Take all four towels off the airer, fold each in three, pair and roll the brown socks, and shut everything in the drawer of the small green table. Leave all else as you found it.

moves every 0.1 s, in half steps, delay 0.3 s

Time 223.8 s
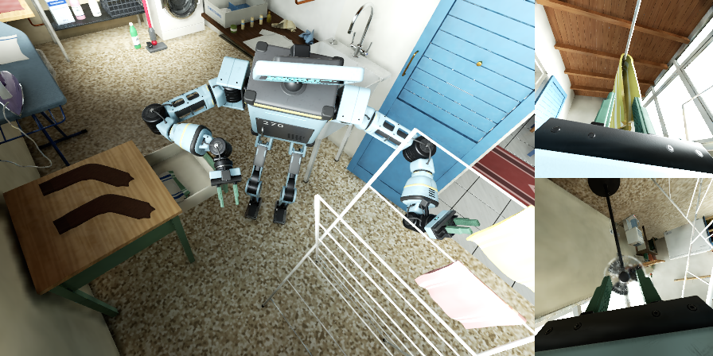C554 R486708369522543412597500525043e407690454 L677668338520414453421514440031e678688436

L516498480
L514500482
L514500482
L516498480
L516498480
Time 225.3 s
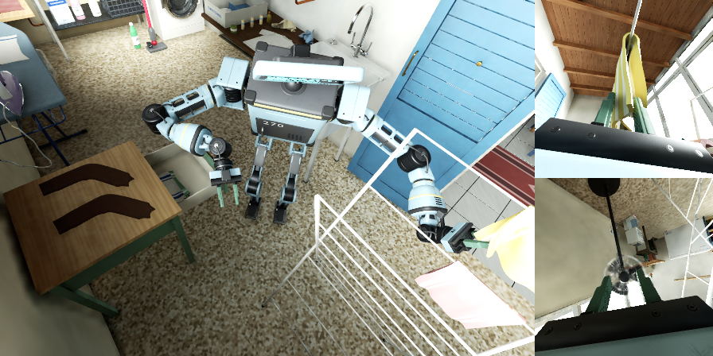C554 R486708369522542412597500525043e407690454 L686667326520414453421514440031e672693427

hold
hold
hold
hold
hold
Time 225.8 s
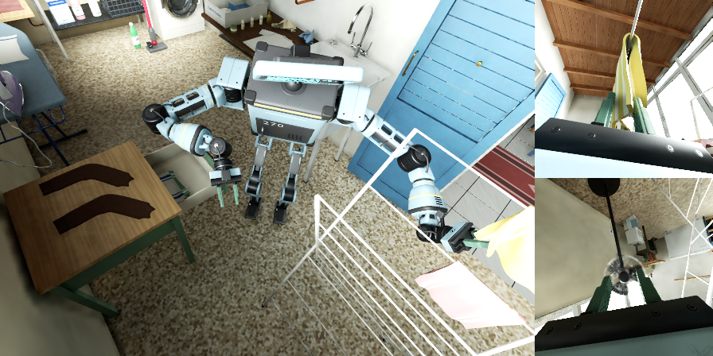C554 R486708369522542412597500525043e407690454 L687667327520414453421514440031e672693427

hold
hold
L502500500
hold
L502498504
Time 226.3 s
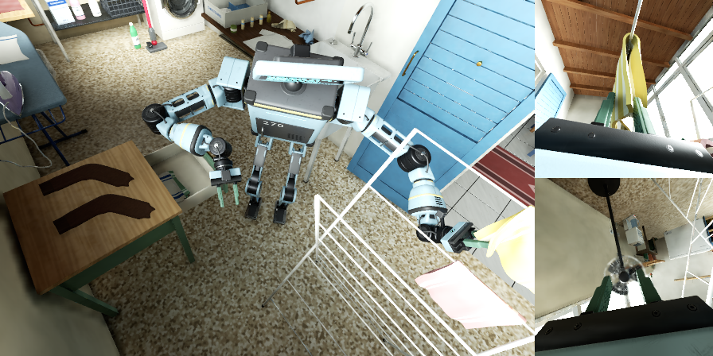C554 R486708369522543412597500525043e407690454 L687667327520414453421514440031e672693427

L505496508500498500500
L507496507
L505496506
L504498504
hold
L500500500
L500500500500500500469
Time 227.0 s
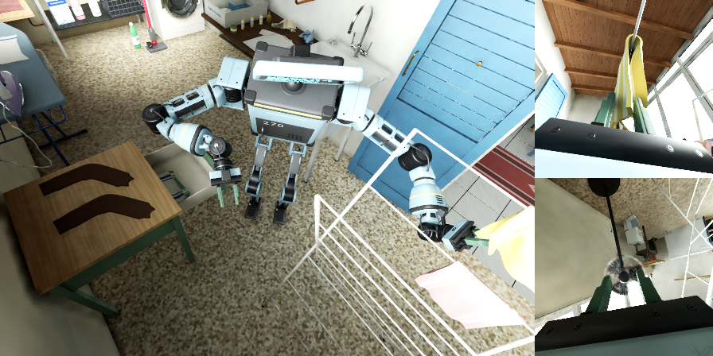C554 R486708369522542412597500525043e407690454 L688666328521414453422514440031e673692428

L500500500
hold
hold
hold
hold
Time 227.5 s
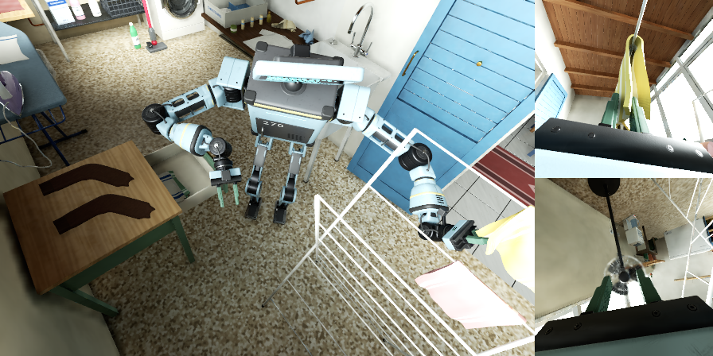C554 R486708369522543412597500525043e407690454 L688666328521414453422514440011e673692428

hold
hold
hold
hold
hold
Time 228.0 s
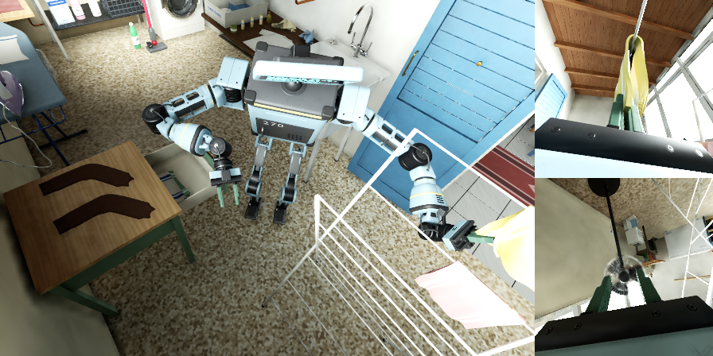C554 R486708369522542412597500525043e407690454 L688666328521414453422514440004e673692428

hold
hold
hold
hold
hold
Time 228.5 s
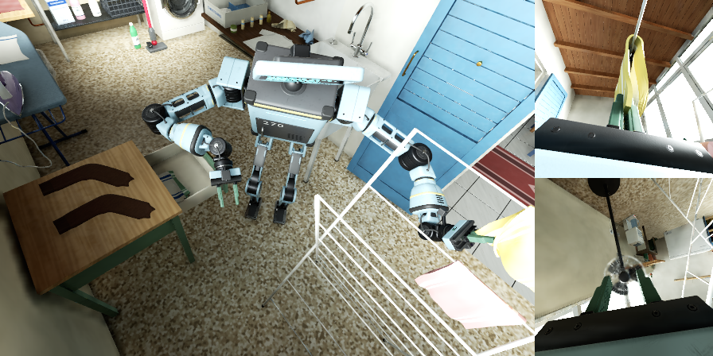C554 R486708369522542412597500525043e407690454 L688666328521414453422514440004e673692428

hold
L515494512501504512500
L531486525504506524500
L537484530507508527500
L535486530505508528500
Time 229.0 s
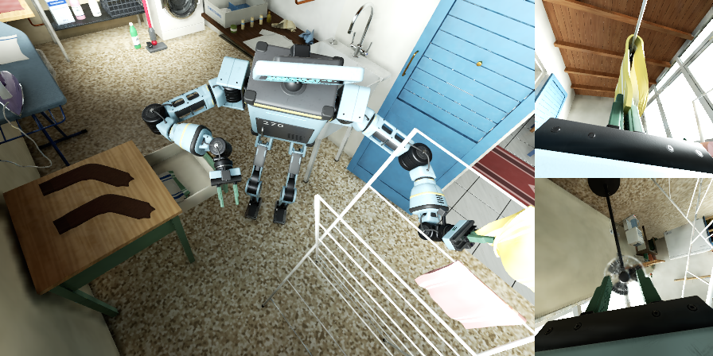C554 R486708369522543412597500525043e407690454 L688666328521415453421513440004e673692428

L535484528505508530500
L535486528505508530500
L535486530505508528500
L533486527505506526500
L522490516504504516500
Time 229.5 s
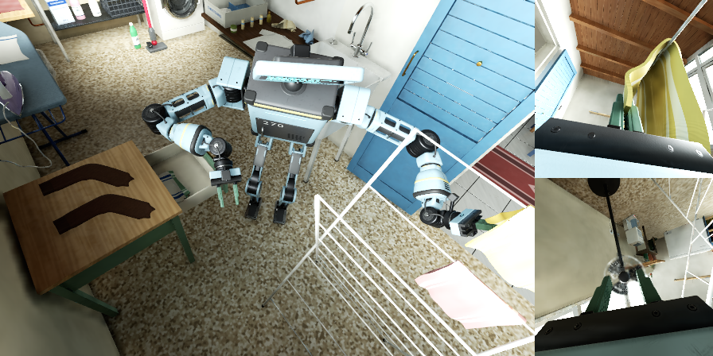C554 R486708369522542412597500525043e407690454 L698662336539425446416495446004e680683439

hold
hold
L500502500
hold
hold
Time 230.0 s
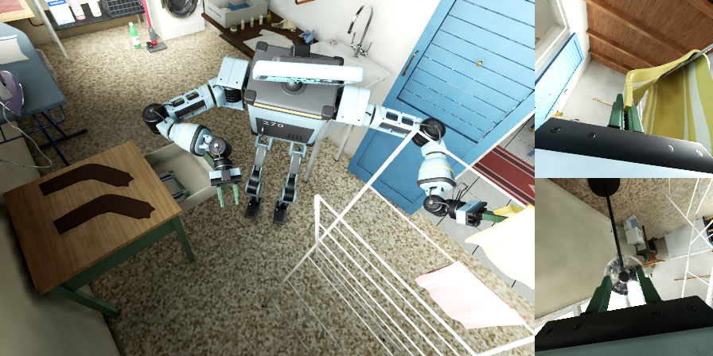C554 R486708369522542412597500525043e407690454 L704660341546433442415485449003e683674447

hold
hold
hold
hold
hold
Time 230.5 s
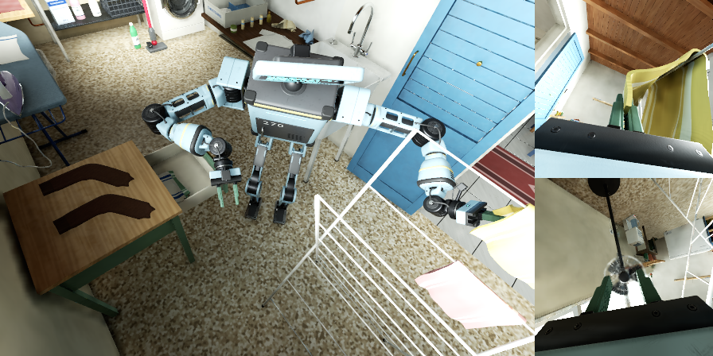C554 R486708369522543412597500525043e407690454 L704660341546433442415485449003e683674447

hold
hold
hold
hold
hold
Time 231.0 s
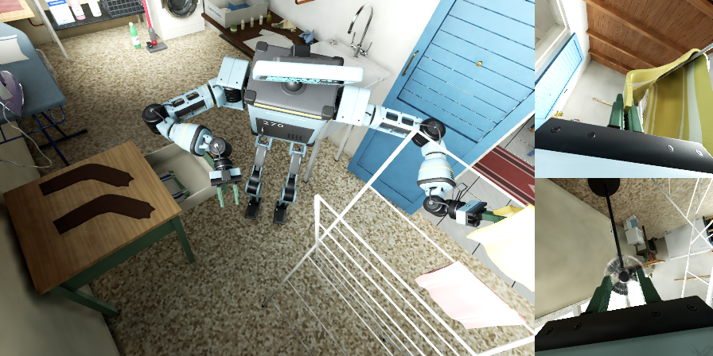C554 R486708369522542412597500525043e407690454 L704660341546433442415485449003e683674447

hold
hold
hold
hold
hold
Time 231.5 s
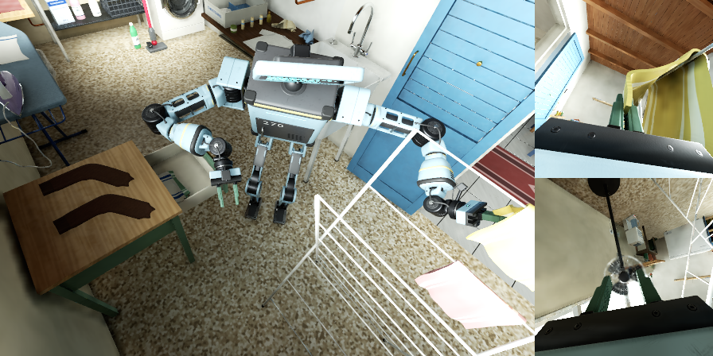C554 R486708369522542412597500525043e407690454 L704660341546433442415485449003e683674447

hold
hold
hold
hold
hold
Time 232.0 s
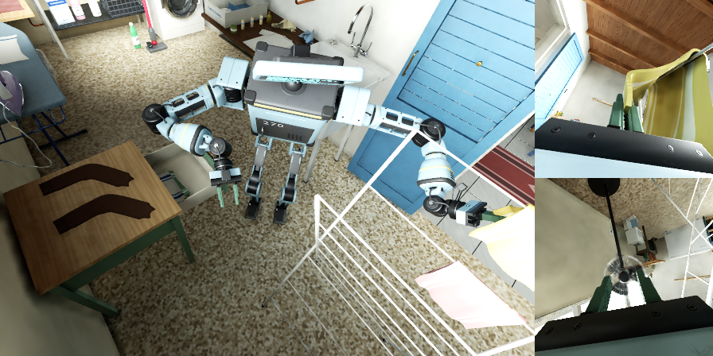C554 R486708369522542412597500525043e407690454 L704660341546433442415485449003e683674447

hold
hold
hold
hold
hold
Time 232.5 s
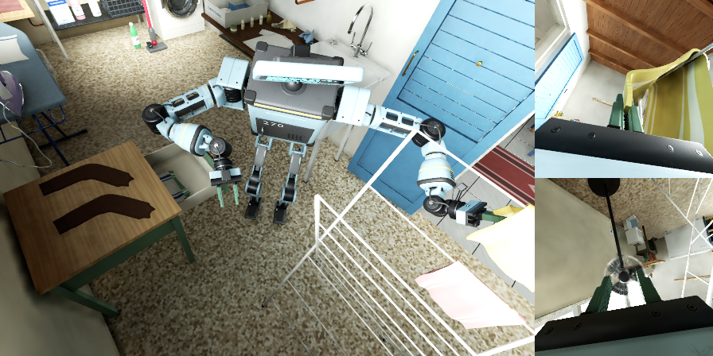C554 R486708369522542412597500525043e407690454 L704660341546433442415485449003e683674447

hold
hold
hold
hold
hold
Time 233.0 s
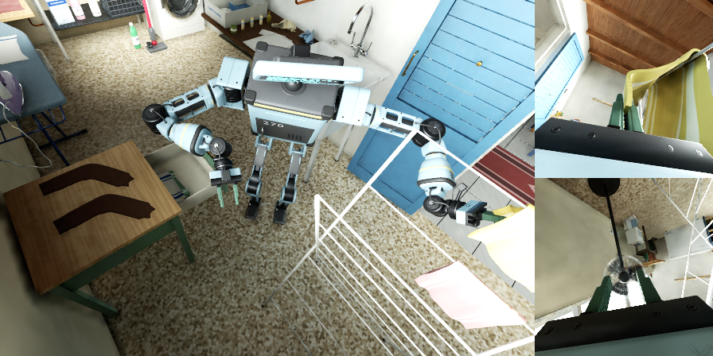C554 R486708369522542412597500525043e407690454 L704660341546433442415485449003e683674447

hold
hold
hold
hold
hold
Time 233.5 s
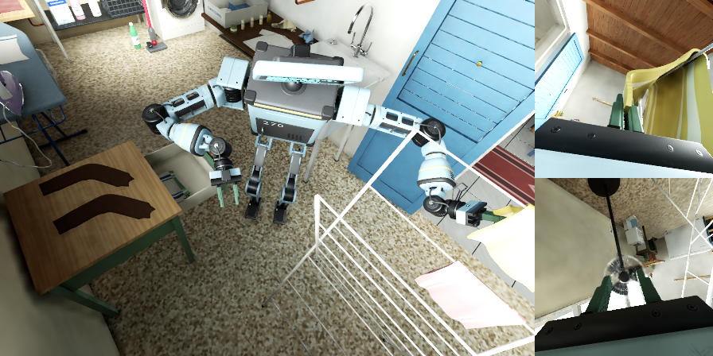C554 R486708369522542412597500525043e407690454 L704660341546433442415485449003e683674447

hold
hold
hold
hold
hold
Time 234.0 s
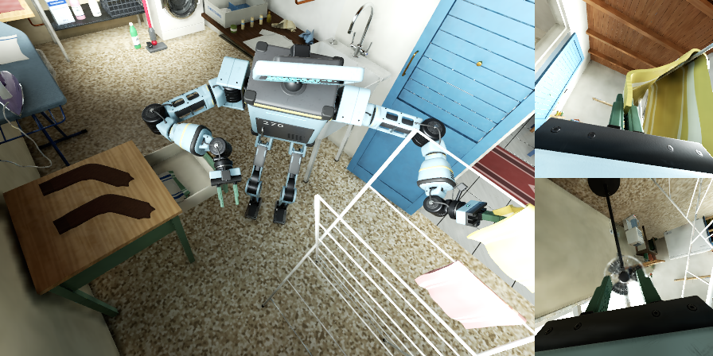C554 R486708369522543412597500525043e407690454 L704660341546433442415485449003e683674447

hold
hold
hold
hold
L512496515500502516500
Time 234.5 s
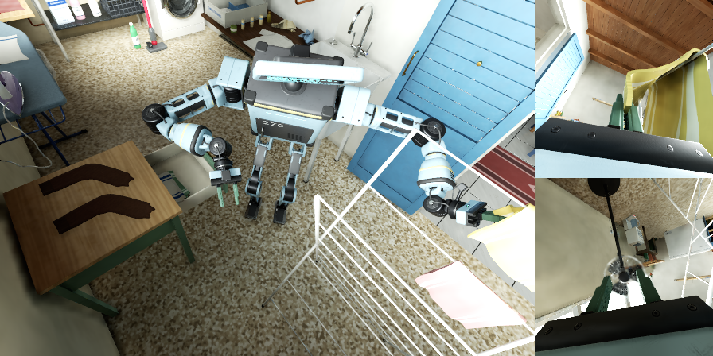C554 R486708369522543412597500525043e407690454 L704660341546433442415485449003e683674447

L521490528501504530500
L524486536502504536500
L524490534502504536500
L524492534502504536500e505466546
L524492534502504534500e503466546
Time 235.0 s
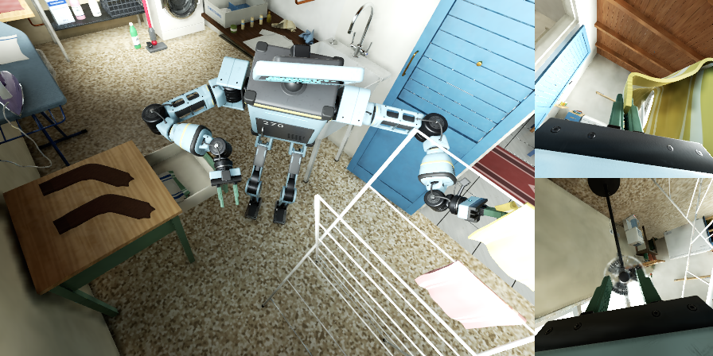C554 R486708369522542412597500525043e407690454 L707659345554441440417474451003e684670450

L524490534502504534500
L522490534502504536500
L522490534502504536500
L522490534504504536500
L522492534504504534500
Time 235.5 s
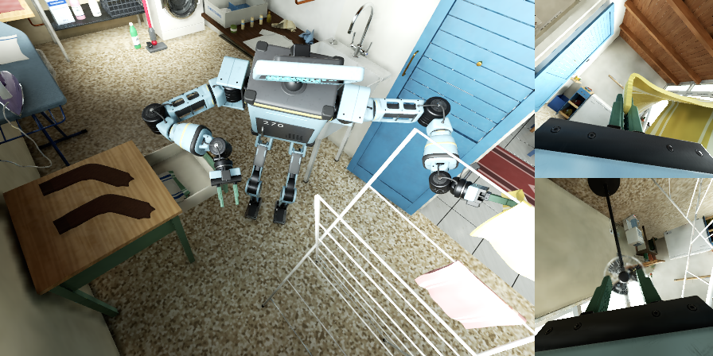C554 R486708369522542412597500525043e407690455 L713657354567462437428449454003e685659462

L520492534502504534500
L518494534500500536500
L518496536498498538500
L516498537496496537500
L516500539496496537500
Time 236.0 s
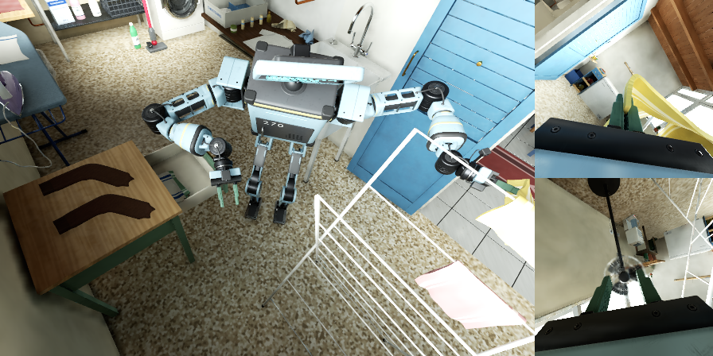C554 R486708369522542412597500525043e407690455 L718654363574486434446429455003e683650474

L516500539496496537500
L516498539496496537500e487488533
L514498537498494536500e487488532
L514500537498496538500
L514498539496496539500
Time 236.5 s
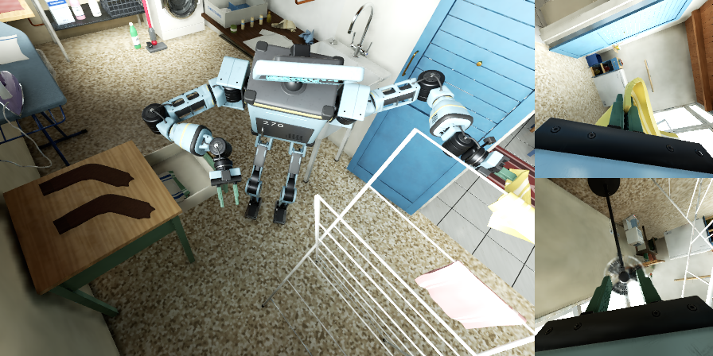C554 R486708369522542412597500525043e407690455 L723654373576510436474414456003e680645485

L514498539496496537500
L512498537498496536500
L512500537498496536500
L508510539498494536500
L507520544502492536500
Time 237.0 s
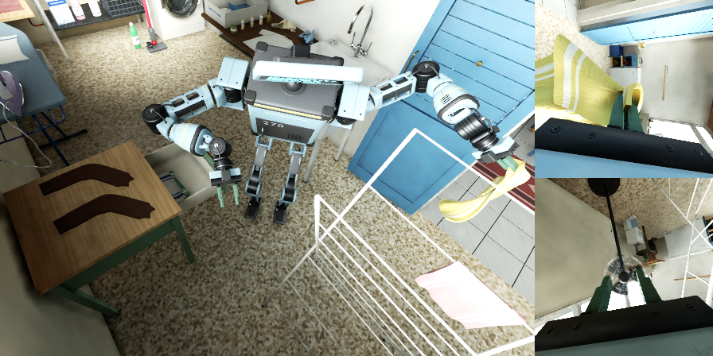C554 R486708369522542412597500525043e407690454 L726654384571534438507409459003e676640493

L505524546504492536500
L505524546504492536500
L505524548502492536500
L505524546502492536500
L503522546504492536500
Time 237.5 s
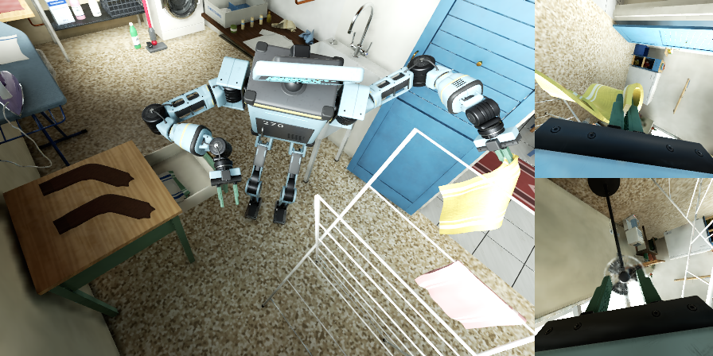C554 R486708369522542412597500525043e407690454 L728658395560556442538417459003e672638499

L502520542504492534500
L501512526502496522500
L501506508
L500502500
L500500500
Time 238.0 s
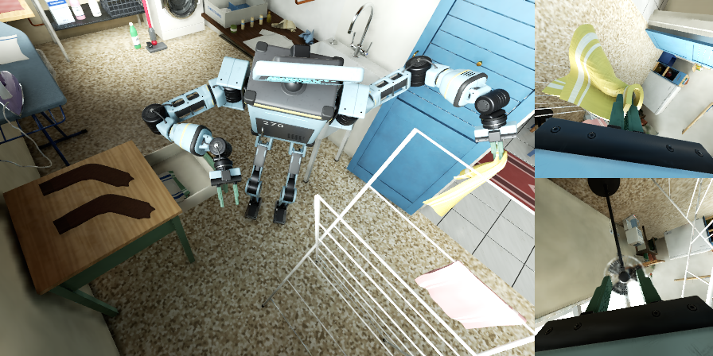C554 R486708369522542412597500525043e407690454 L729663407543573447565434461003e672640503

hold
B499499500
B495495500
B489489500
B482482500
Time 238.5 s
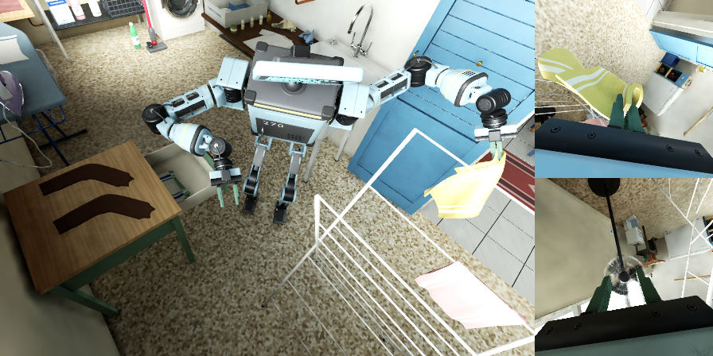C554 R486708369522543412597500525043e407690454 L729664407542574447565435461003e672641503

B476476500
B472471500
B469468499
B467467499
B466466500
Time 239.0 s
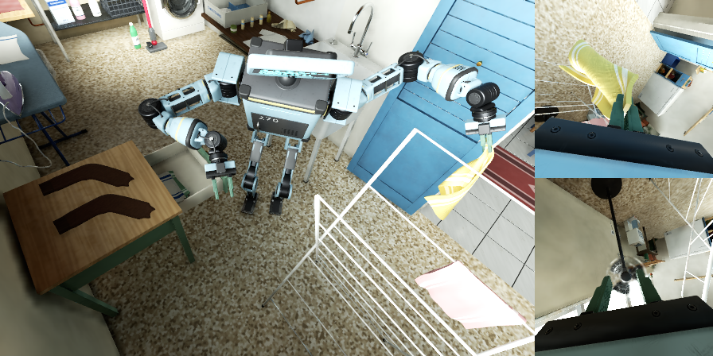C554 R480708379522543412597500525043e401690463 L722664417542574448565435461003e667641511

B467467500
B470470500
B475474499
B480480500
B486486500
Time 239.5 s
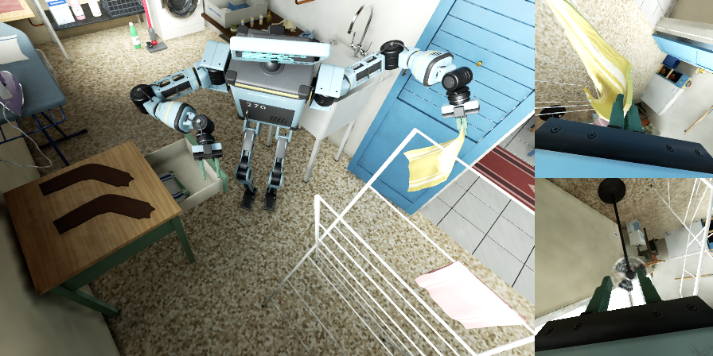C554 R465708401522542412597500525043e387690484 L708664438542574447565435461003e652641532

B492492500
hold
hold
hold
hold
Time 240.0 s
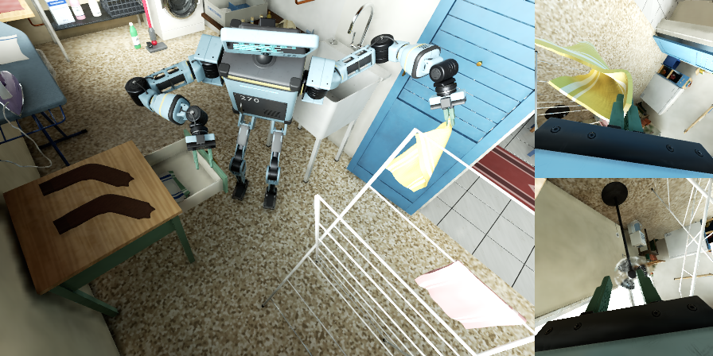C554 R458708410522542412597500525043e379690495 L701664448542574447565435461003e644641543

hold
hold
hold
hold
hold
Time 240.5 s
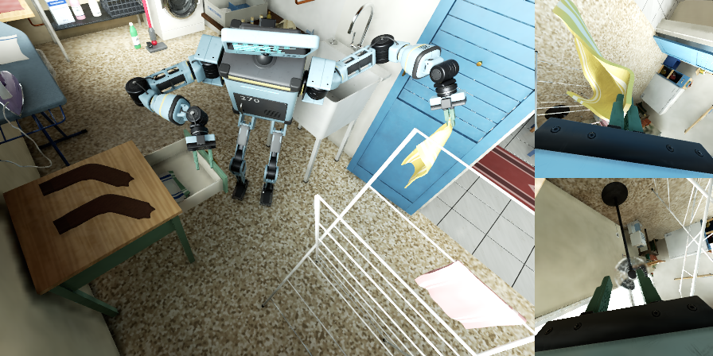C554 R458708410522542412597500524043e379690495 L701664447542574447565435461003e645641543

hold
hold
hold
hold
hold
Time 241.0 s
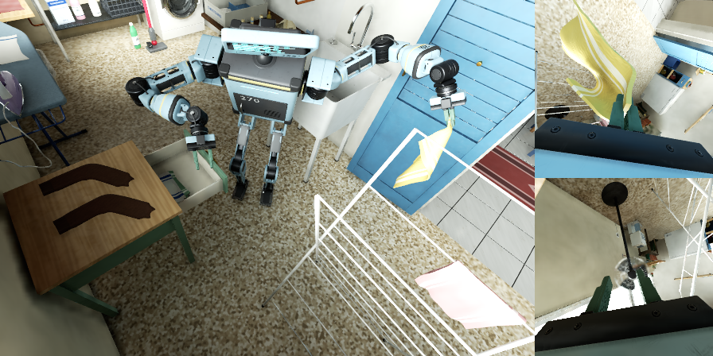C554 R458708410522542412597500524043e379690495 L701664447542574447565435461003e644641543

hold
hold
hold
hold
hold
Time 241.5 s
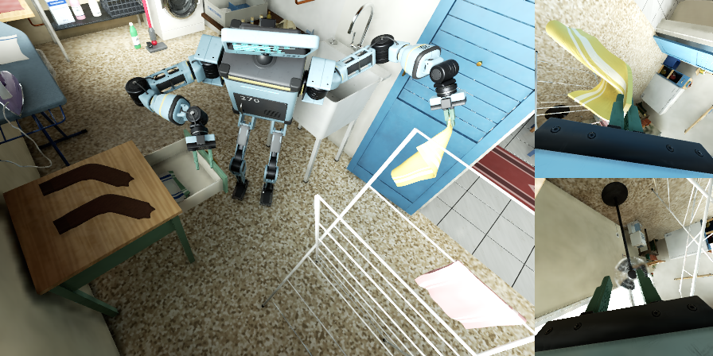C554 R458708410522543412597500524043e379690495 L701664447542574447565435461003e644641543

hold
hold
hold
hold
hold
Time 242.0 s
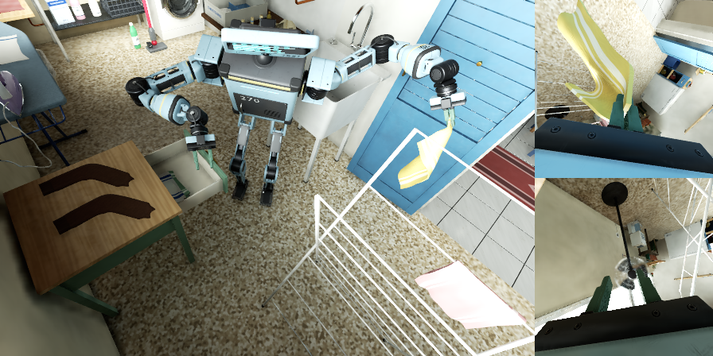C554 R458708410522543412597500524043e379690495 L701664447542574447565435461003e644641543

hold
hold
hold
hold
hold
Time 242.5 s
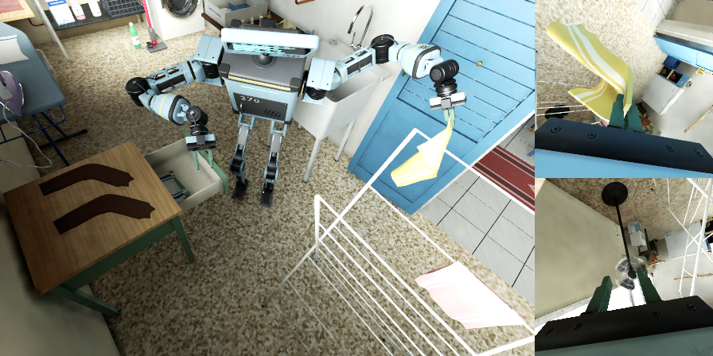C554 R458708410522543412597500524043e379690495 L701664447542574447565435461003e644641543

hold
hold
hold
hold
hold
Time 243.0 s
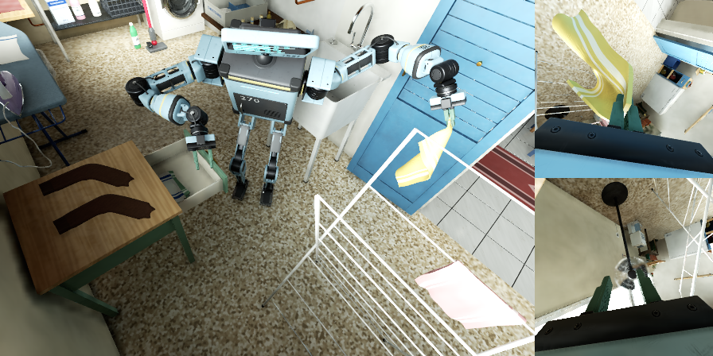C554 R458708410522543412597500524043e379690495 L701664447542574447565435461003e644641543

L465510496498514498500e500520518
L430522489498530496500e503550532
L416526489498536496500e503554532
L416526487498536496500e501548528
L414526487498536496500e506558519
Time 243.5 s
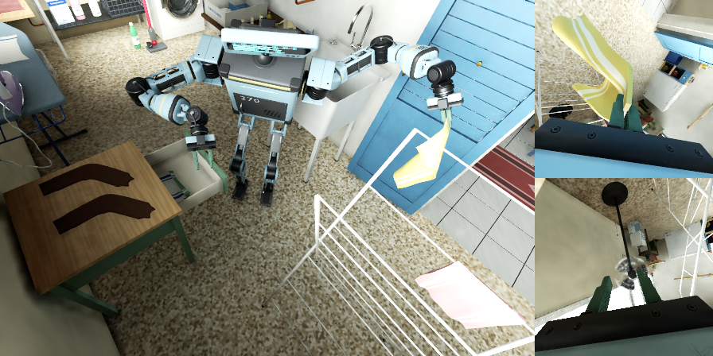C554 R458708410522543412597500525043e379690495 L696665446539573444561434457003e644643544

L414526487497536494500e506560517
L416526489495536494500
L416526489498536496500
L414524489498536496500
L414524489497536494500
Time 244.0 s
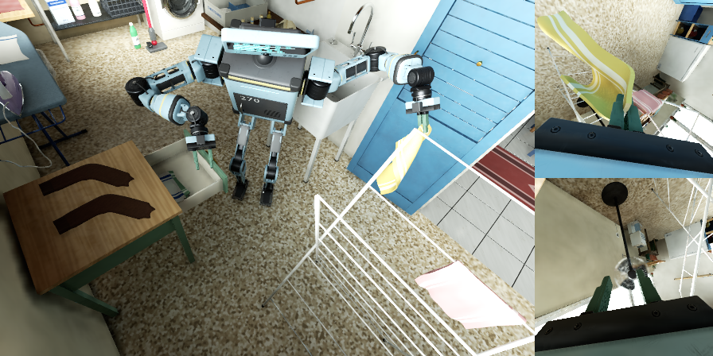C554 R458708410522542412597500524043e379690495 L673672443522569431541430442003e645658551

L418520484497534494500
L421514478498532496500
L421512474500530496500
L421512474499530494500e517514472
L421512474499530494500
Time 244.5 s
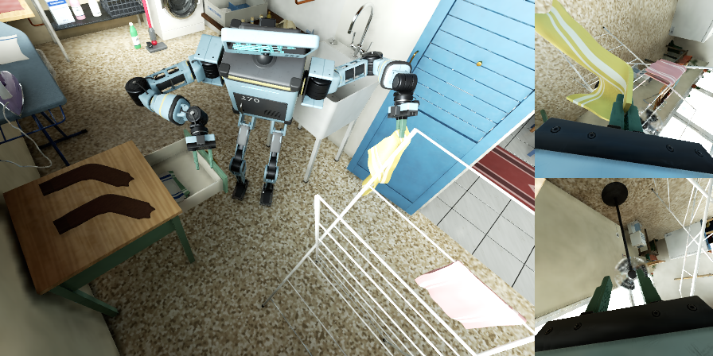C554 R458708410522543412597500524043e379690495 L651678439502567426517427434003e645665554

L423510474497530494500
L423510476497530494500
L421512476499530494500
L421512476499530494500e518488456
L423512476497530494500
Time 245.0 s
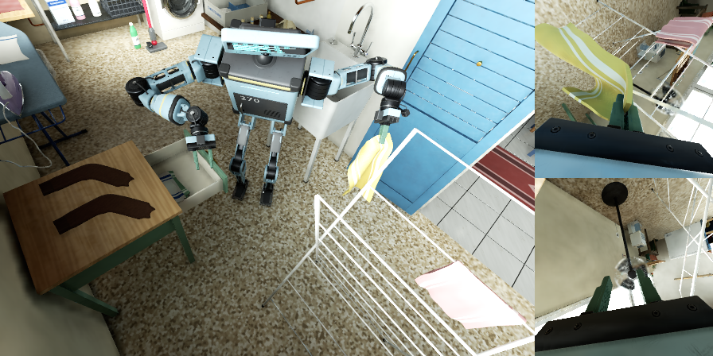C554 R458708410522543412597500524043e379690495 L629681433485566427495425434003e649667547

L423512476498530496500
L423510476500526496500
L423506472504516496500
L422500470506504495500
L422498468506498495500
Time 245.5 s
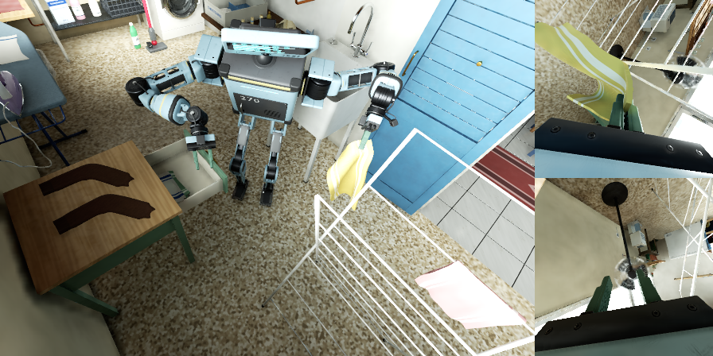C554 R458708410522543412597500524043e379690495 L608685426469567432474425439003e654666534

L422496468506498497500
L424496468506498497500
L424498468508496497500
L424498468508496495500
L424498468506498495500
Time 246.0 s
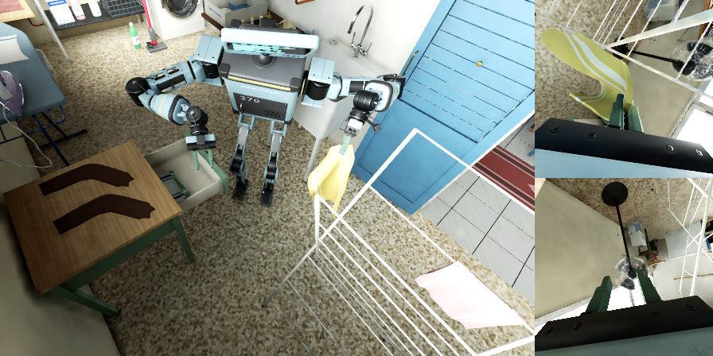C554 R458708410522543412597500524043e379690495 L587685418469571437469430436003e658665508

L424498468506498497500e446526371
L422498468508496497500e439516380
L422498468508496495500e430506389
L425498472508496495500e426496403
L438496480508486499500e432490423
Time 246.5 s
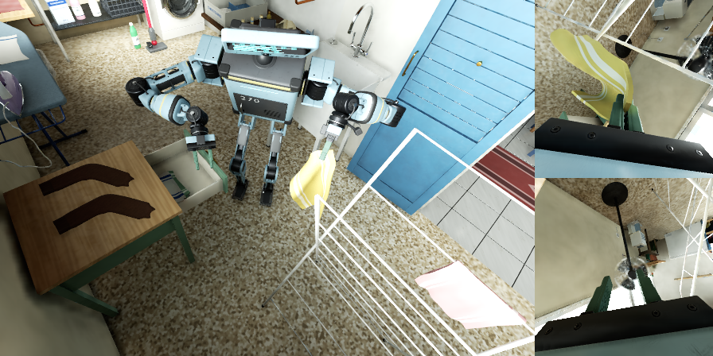C554 R458708410522543412597500524043e379690495 L567684409473576441469435430003e649673471

L451492491508474503500e435486436
L457492496508468503500e434484443
L457492496508466503500e432482447
L457492494508466503500e435474455
L457492494508466503500e436462462
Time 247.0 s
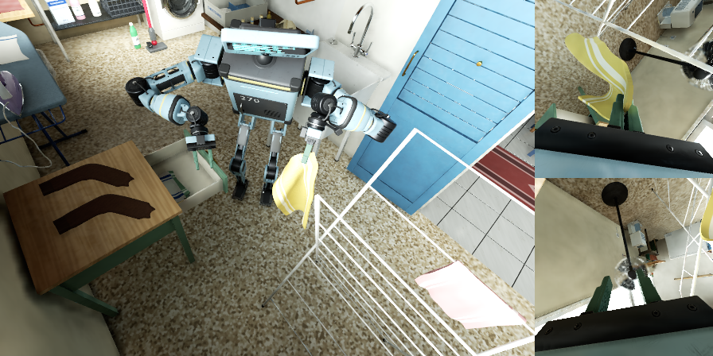C554 R458708410522542412597500524043e379690495 L550682404482580443480441422003e631672447

L457492496508466503500e441454470
L458492498508466503500e441452474
L456492499508466503500e438450480
L455492497508466503500e440452484
L455492497508466503500e440454488
